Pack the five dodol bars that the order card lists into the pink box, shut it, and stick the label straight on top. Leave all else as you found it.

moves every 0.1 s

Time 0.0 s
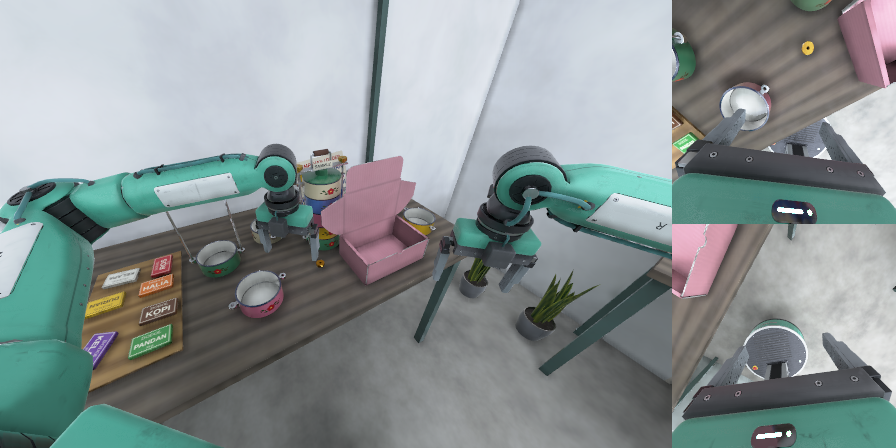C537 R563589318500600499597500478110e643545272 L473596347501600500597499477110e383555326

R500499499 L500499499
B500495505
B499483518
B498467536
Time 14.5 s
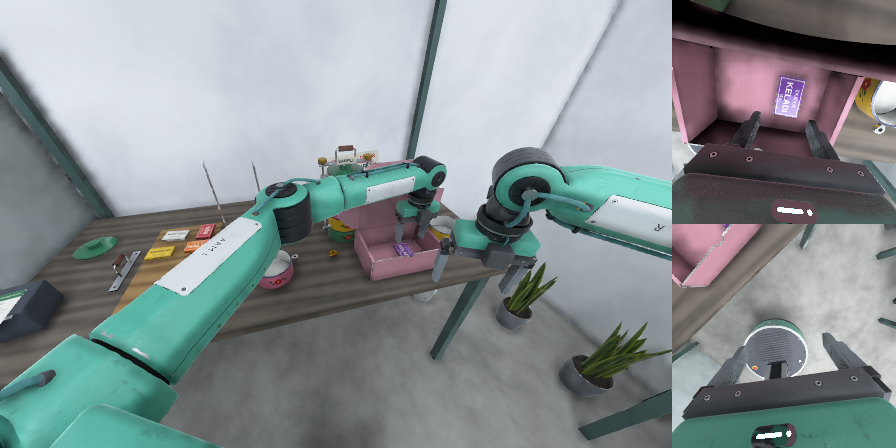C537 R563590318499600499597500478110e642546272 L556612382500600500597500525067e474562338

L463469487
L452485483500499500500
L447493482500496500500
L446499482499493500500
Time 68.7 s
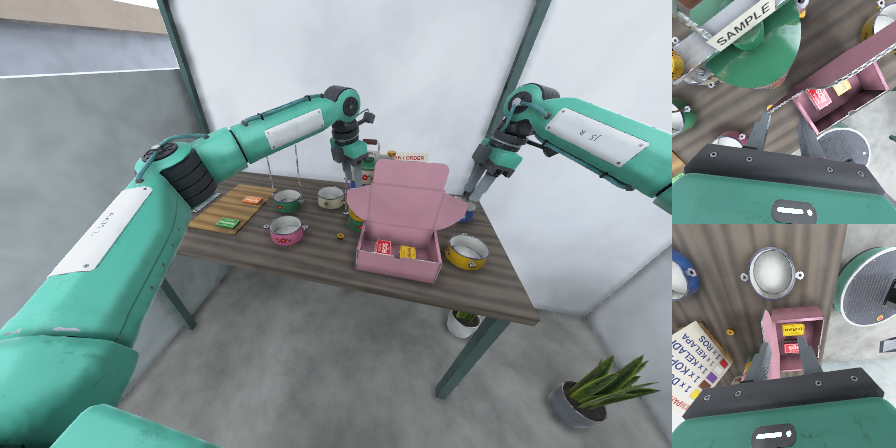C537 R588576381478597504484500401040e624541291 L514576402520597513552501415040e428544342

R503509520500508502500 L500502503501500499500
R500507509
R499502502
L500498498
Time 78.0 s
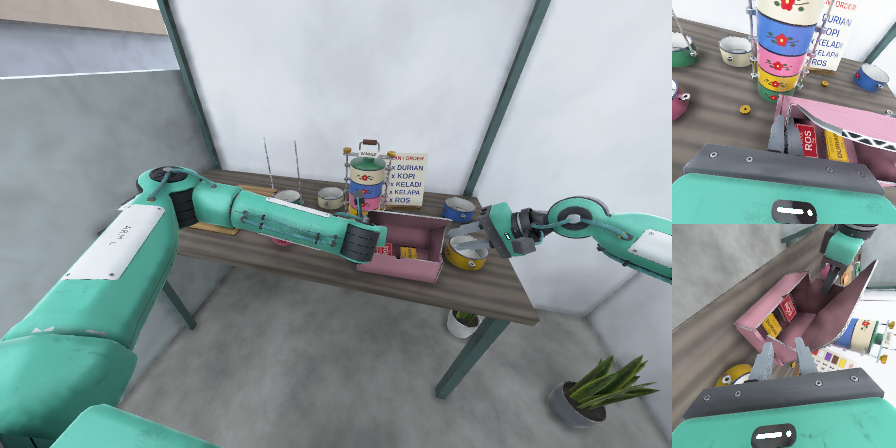C537 R573593355439565546445424535032e655556251 L522603380519550584598497479002e421555343

R503494498492498517500
R501493499492497517500
R501493500492497517500
R501492501492497517500
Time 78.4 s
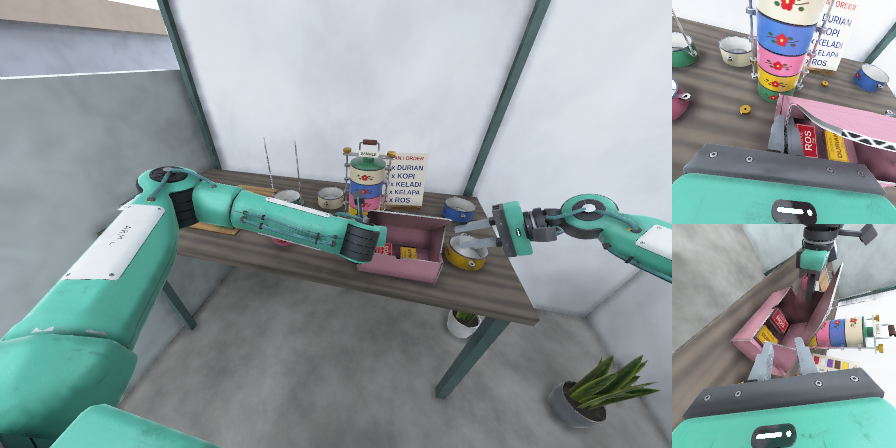C537 R574591355423552536464417543032e655563250 L522603380519550584598497479002e421555343

R501491501492498517500
R500490501491498517500
R500490501492497517500
R501491502492497517500
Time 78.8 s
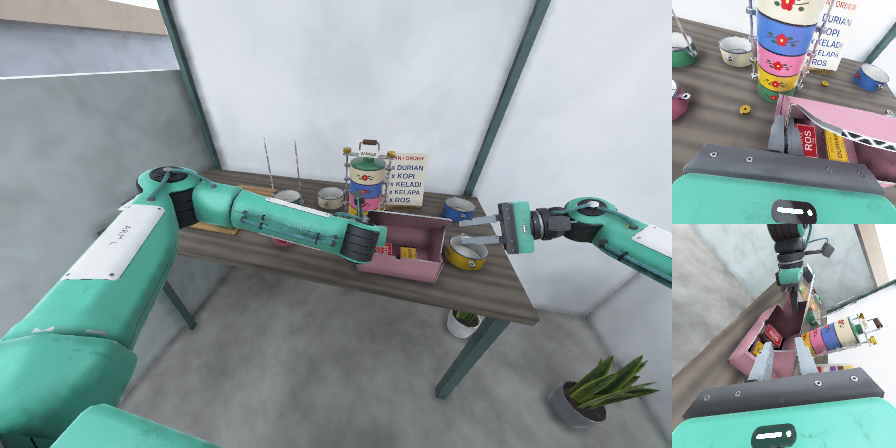C537 R575587356411535528483417553032e654569252 L522603380519550584598497479002e421555343

R501491502492498517500e496510508
R500489503492498517500e495511509
R500489503492498517500e494514511
R498490504492498517500e494513510
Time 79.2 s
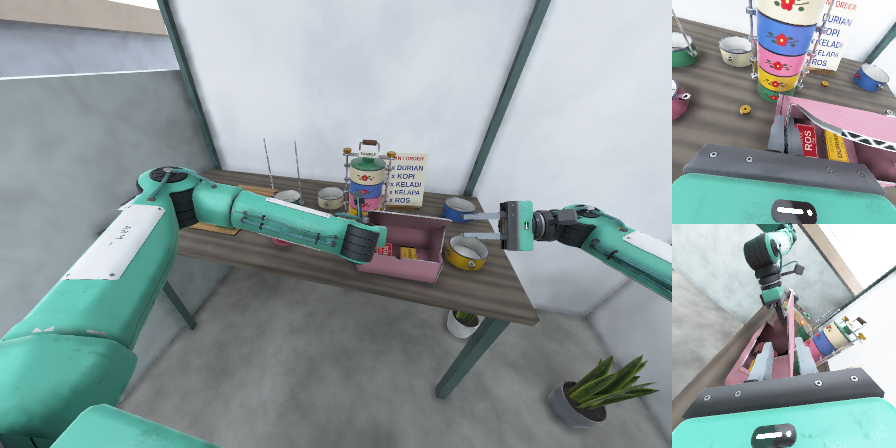C537 R576583357403514521502422563032e653574255 L522603380519550584598497479002e421555343

R493491504493498515500e493513512
R483494504495498510500
R476496504498499505500
R474498504
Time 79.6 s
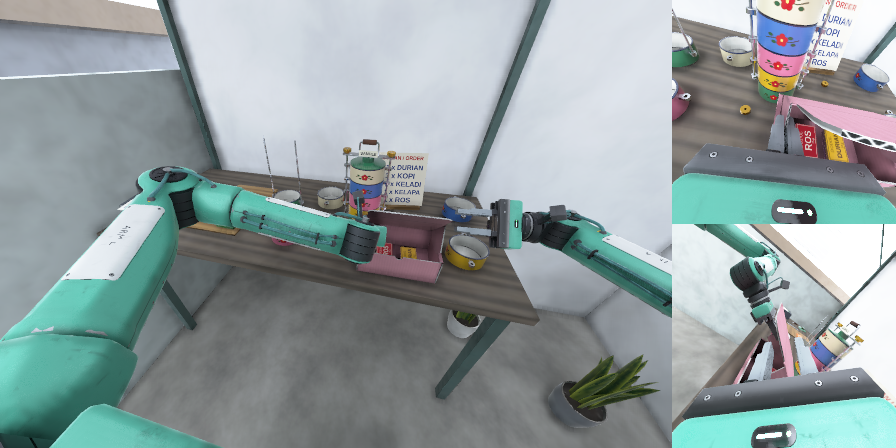C537 R570580359402500518512428569032e650578260 L522603380519550584598497479002e421555343

R479499503
R487499502500500500500
R495499500
hold
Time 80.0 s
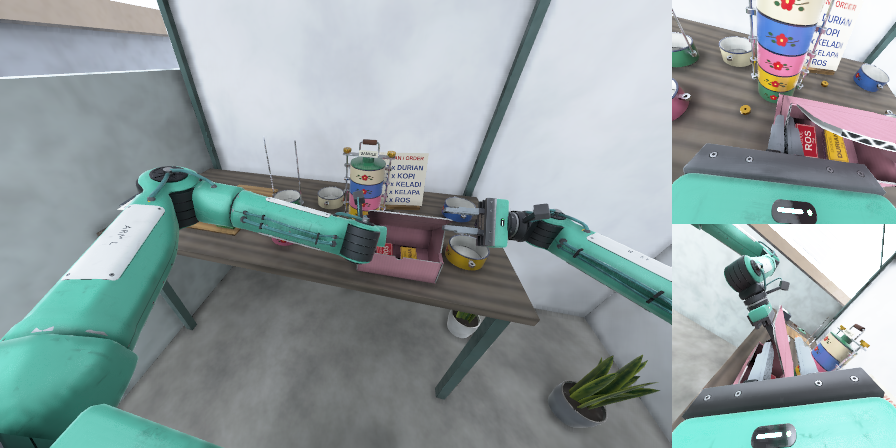C537 R565580361402500518513428569032e649579262 L522603380519550584598497479002e421555343

R499499499500500500468
hold
hold
hold
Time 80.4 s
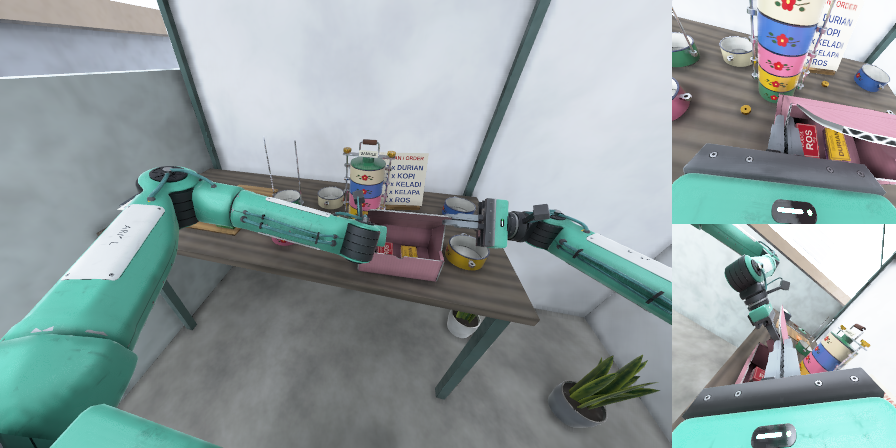C537 R565581361402500518513429569002e649579262 L522602380519551584598498480002e421555343

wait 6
L499499499500500500500
hold
R500498499
hold
L499499499
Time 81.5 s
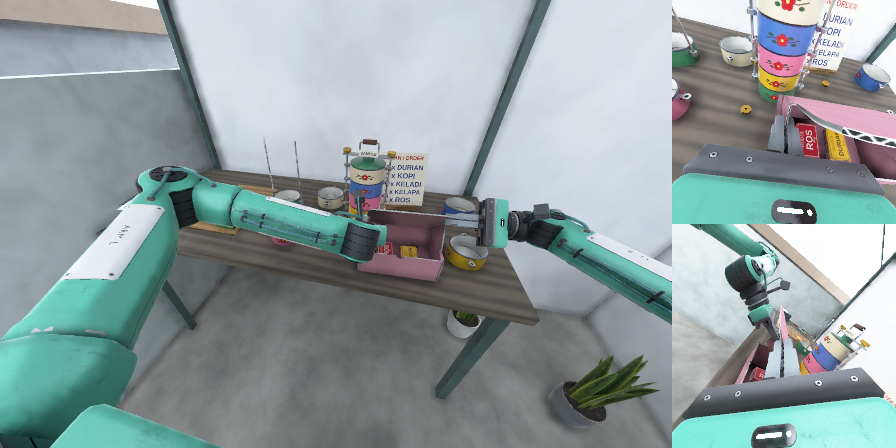C537 R565580360402500518513429569002e649578262 L522602380519551584598498480002e421555342

hold
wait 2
L499499499500500500530
hold
hold
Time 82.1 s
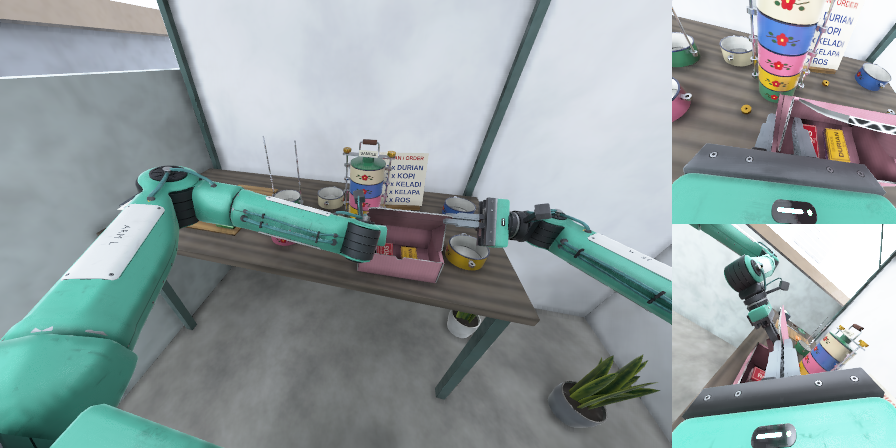C537 R565580361402499519514429569002e649579262 L522602380518551584598498480032e421555342

hold
L498498498
L497495490500501499500
L495490480
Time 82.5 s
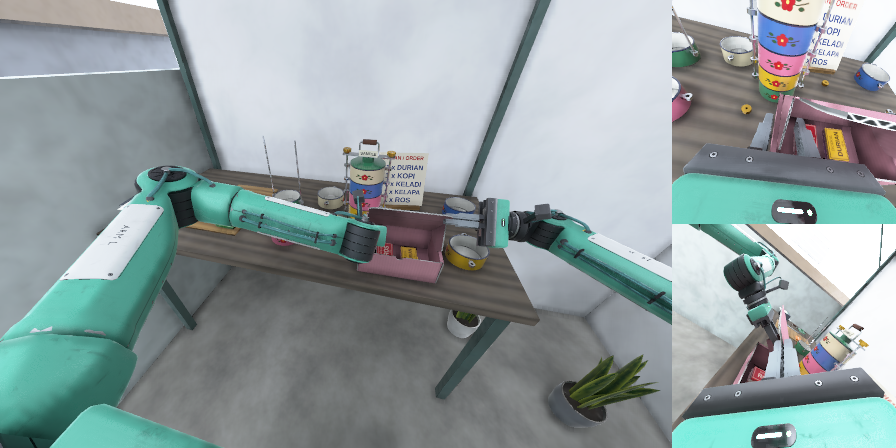C537 R565580361402499519514429569002e649579262 L521602379519551584598498479032e420555342

L492482467e498488498
R498499499501500499500 L490475458
R498501498505500498500 L488471454
R498502497510500497500 L489471456499501501500e500483497
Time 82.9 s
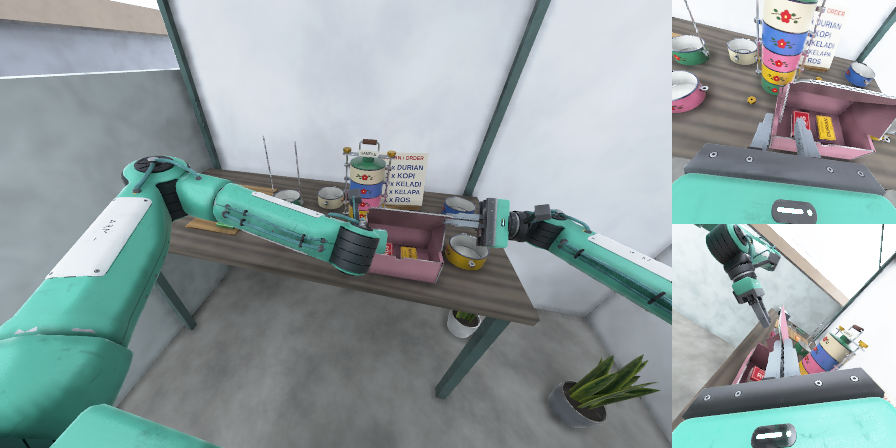C537 R565580360402499519513426566002e649579262 L518592363520551584598497478032e418549341

R498504496514500496500 L494474464497505504500e499479496
R498505496517499496500 L500479476495510507500
R498506496518499496500 L506485491494513509500
R498506496519500496500 L512489503493514510500
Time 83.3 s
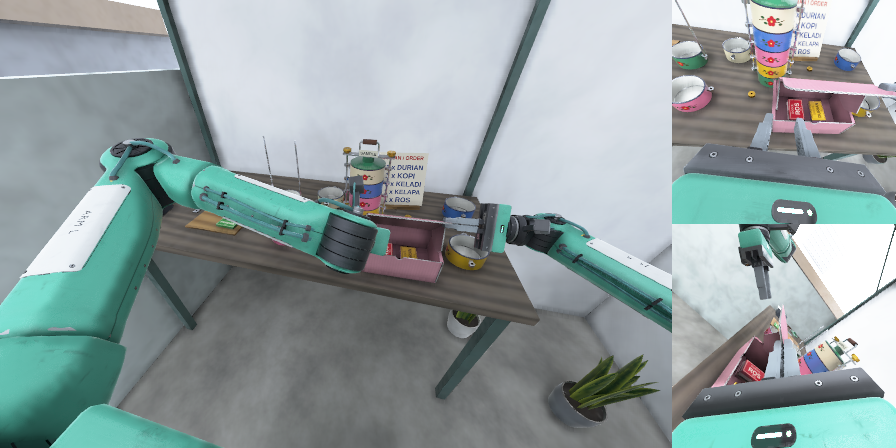C537 R565582359402500518509413548002e649582261 L518583352525558578594504466032e417541340

R498506496519500496500 L515491508493515510500
R498506497519500495500 L515492508493515509500
R498506497519500495500 L515491507493515509500
R498506498519500496500 L516491506493515510500
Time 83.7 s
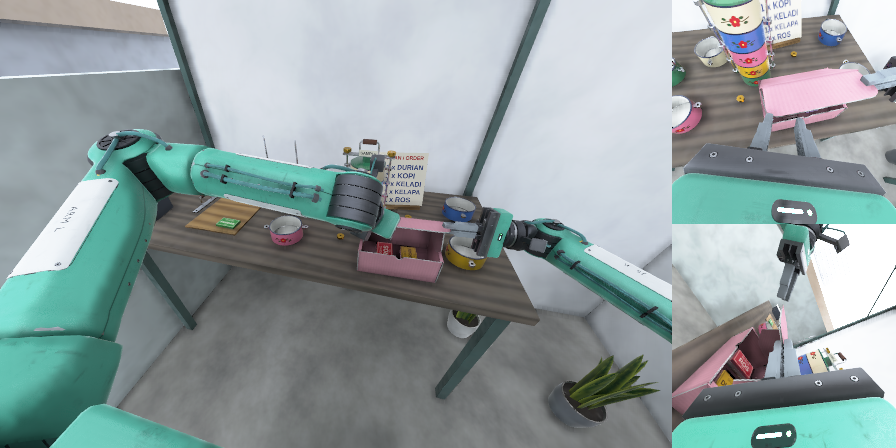C537 R565585358402500518504403523002e648586259 L525580356532569564583513445032e416537339

R498507499519500496500 L516492505493516510500
R499507499519500496500 L516493505493516509500e510493500
R499507500519500496500 L516494506493515509500
R499506500519500496500 L516495507493515510540
